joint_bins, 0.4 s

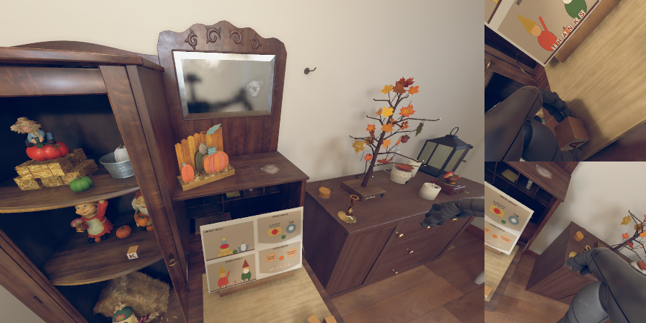R joints 62 105 -33 125 101 -75 20, 312 -398 487, 0 0 -100, 99 14 0, 96, tips 15 -12 123, 21 106 124, 4 106 125, -13 107 122, -28 104 102. L joints -3 19 -62 116 -32 -100 73, 229 95 38, -6 17 -98, -95 -32 0, 48, tips 15 -16 124, 24 -78 126, 6 -78 125, -10 -40 66, -21 -39 59. Torso joints 378. Base. Camera 80 4 768, 89 6 -44, 7 -100 0

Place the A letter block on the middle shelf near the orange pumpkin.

128 128 128 128 128 128 128 255 128 128 128 128 128 128 128 128 128 128 128 128 128 128 128 128 128 128 128 128 128 129 106 128 123 128 128 133 128 128 132 128 128 128 128 128 128 128 128 128 128 128
